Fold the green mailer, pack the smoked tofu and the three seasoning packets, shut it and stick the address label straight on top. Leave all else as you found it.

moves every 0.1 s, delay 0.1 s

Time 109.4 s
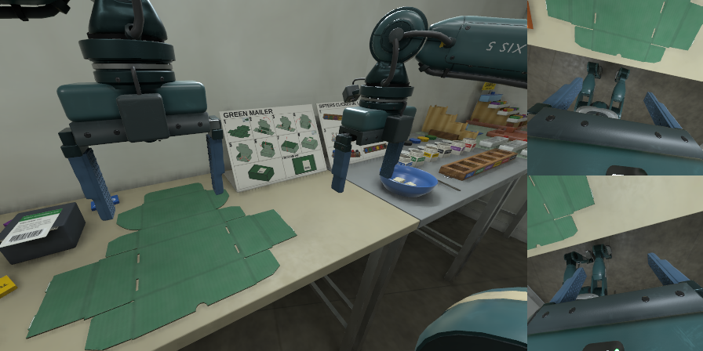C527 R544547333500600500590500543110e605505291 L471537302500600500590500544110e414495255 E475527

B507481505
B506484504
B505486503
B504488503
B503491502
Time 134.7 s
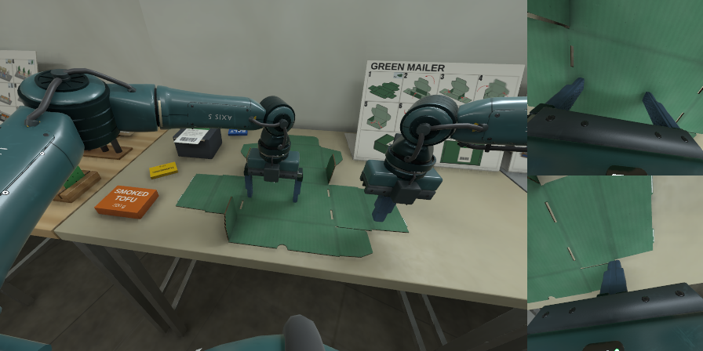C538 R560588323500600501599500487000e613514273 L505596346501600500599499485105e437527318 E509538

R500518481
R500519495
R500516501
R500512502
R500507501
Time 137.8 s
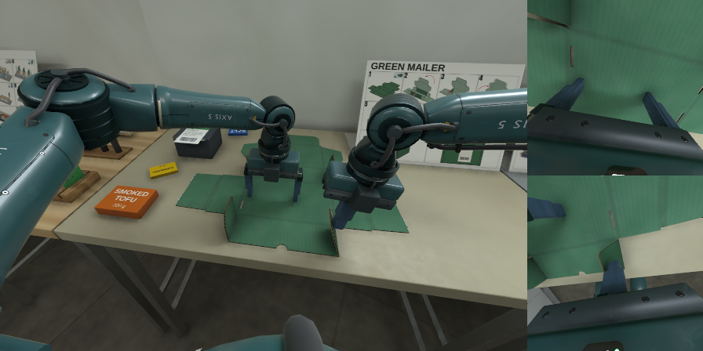C538 R536585315488599501598512486000e606512278 L505596346501600500599499485105e437527318 E509538

R485524504502500509500
R490524503501500506500
R496516502500500503500
R500505502
R504491501499500497500e498490498
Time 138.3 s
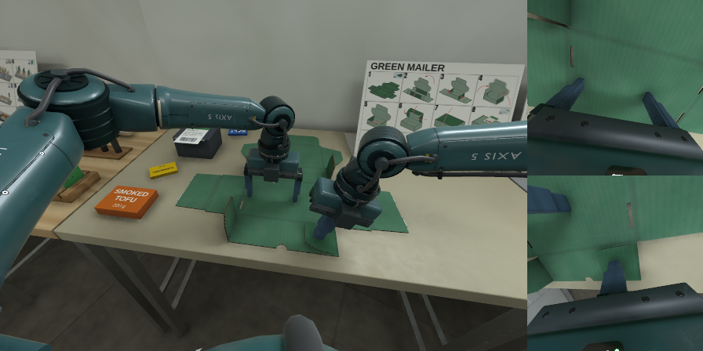C538 R528594316474597504596526487000e607519282 L505596346501600500599499485105e437527318 E509538

R510479500498500494500e497482495
R519475499498500491500
R528478497498500488500
R535485496498500487500
R538493492498500489500
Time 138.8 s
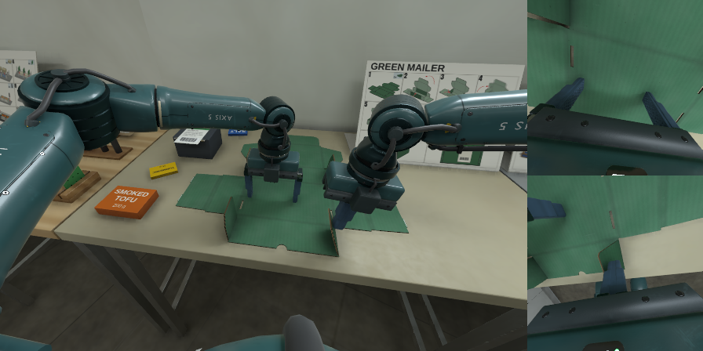C538 R538584315490599502599510486000e607512278 L505596346501600500599499485105e437527318 E509538

R529501478498500492500e514494481
R514507464499500495500e512495483
R492514464e502496496
R476518473
R473517488
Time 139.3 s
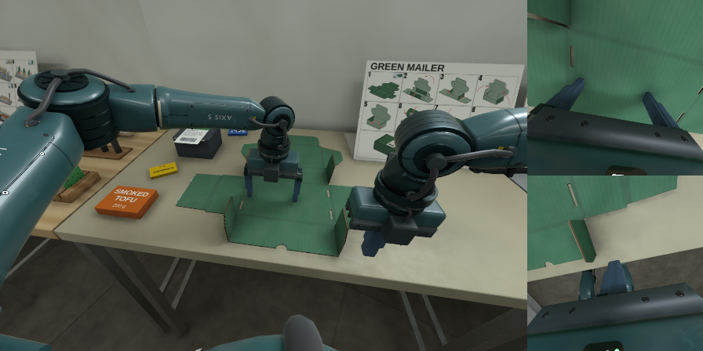C538 R544587300500600500599500486000e612509271 L505596346501600500599499485105e437527318 E509538

R478514501
R487509504
hold
hold
hold
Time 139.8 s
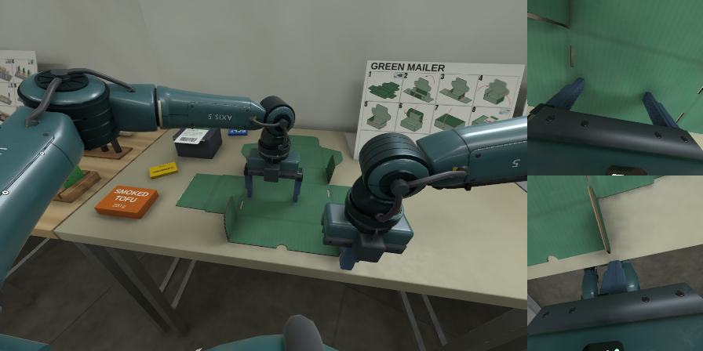C538 R537591298500600500599500486000e604509279 L505596346501600500599499485105e437527318 E509538

hold
hold
R501501503
R501501504
hold
hold
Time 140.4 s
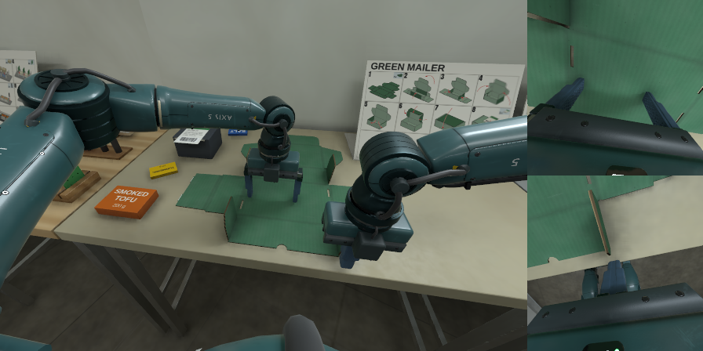C538 R537591299500600500599500486000e604510279 L505596346501600500599499485105e437527318 E509538

hold
R501501509 L499515500
R501500516 L499517500
R501494517
R502487514
R503483516e499492496
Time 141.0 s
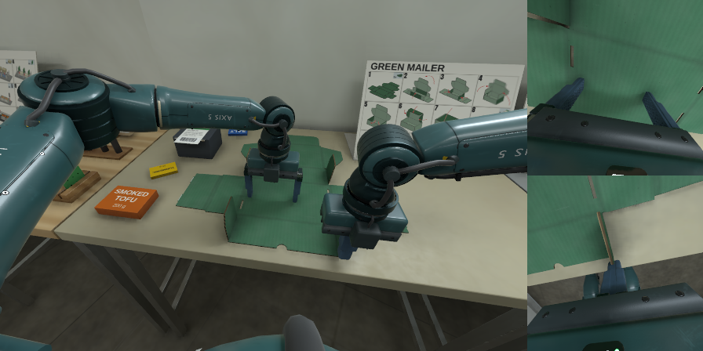C538 R537590304500600500599500486000e604510280 L505596346501600500599499485105e437527318 E509538

R503481521
R504483526 L499517500499500502500
R505486530 L499517499
R505492533 L499517498499501501500
R505499535
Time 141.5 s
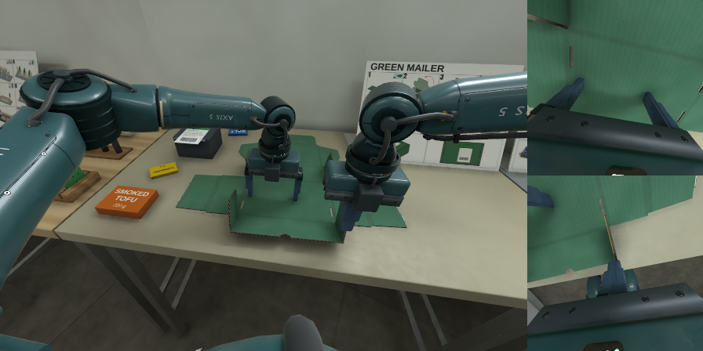C538 R538580313500600499599500486000e603508279 L506596347501600501599500487104e438527318 E509538

R506507533
R506512529
R505506524501500500500e494502506
R504496522502500500500
R505485531505500499500
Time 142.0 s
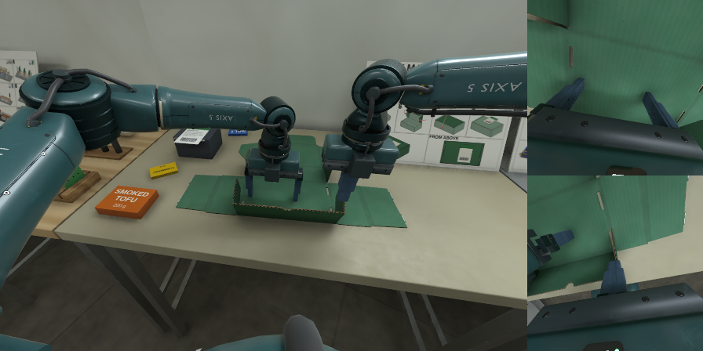C538 R540577328500600501599500486000e599509283 L506596347501600501599499487104e438527318 E509538

R506479543507500499500
R506488552508500499500
R508499556509500499500e482506514
R509504558509500499500e479509516
R509505559509500499500e477512517
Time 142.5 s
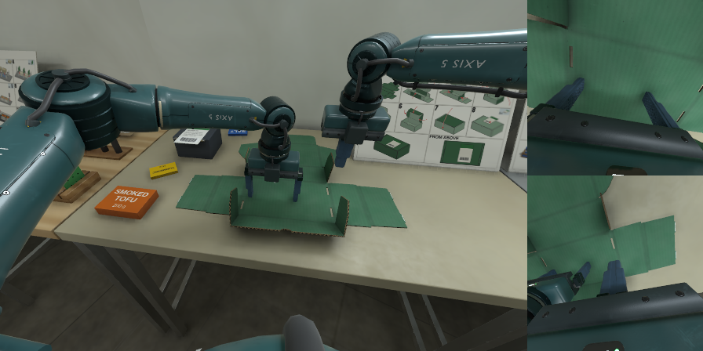C538 R543570347502599512599500486000e592509287 L506596347501600501599499487104e437527318 E509538

R509507558510500499500
R508511554509500498500
R507522542503500499500
R505531528497500501500
R503532517496500501500
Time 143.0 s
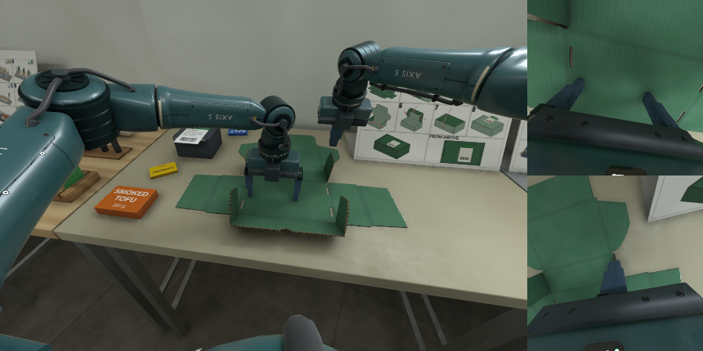C538 R548575378504597526599500486000e578519297 L506596347501600501599499487104e438527318 E509538

R502527511496500500500
R501516506
hold
hold
hold
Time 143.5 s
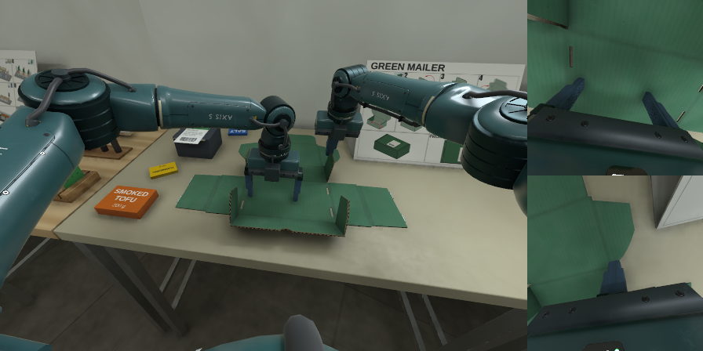C538 R548586383503598520599500486000e570529301 L506596347501600501599499487104e437527318 E509538

hold
hold
R500502502
R500503502
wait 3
R499510506500498501500
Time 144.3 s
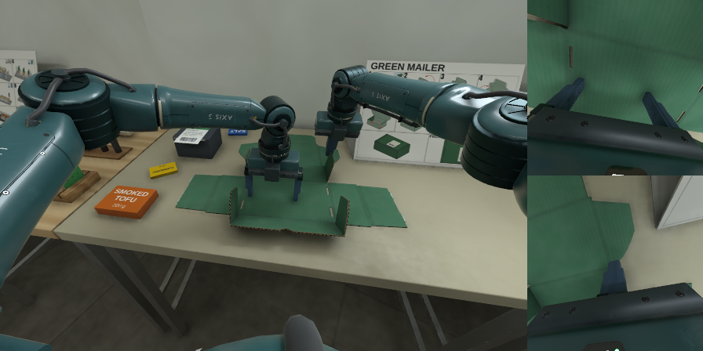C538 R548586383503598521599500486000e570529301 L506596347501600501599499487104e437527318 E509538

R498517509500497501500 L499517498499501502500
R498514501499498500500
R498504491
R500495488
R499491489
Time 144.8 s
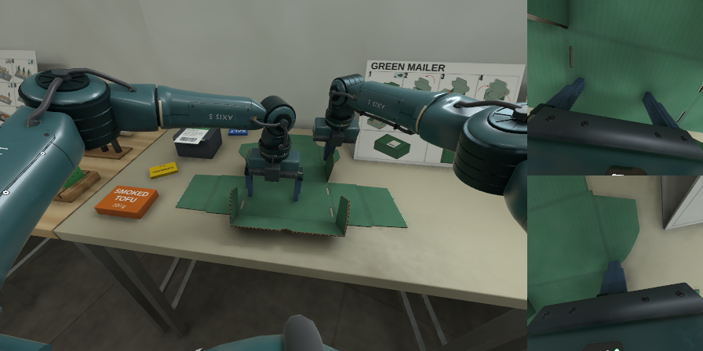C538 R547590383502598520599500489000e571531301 L506596347501600501599500487104e438527318 E509538

R498489487
R498487485499499500500
R498485481 L498518499
R497486478
R496492476
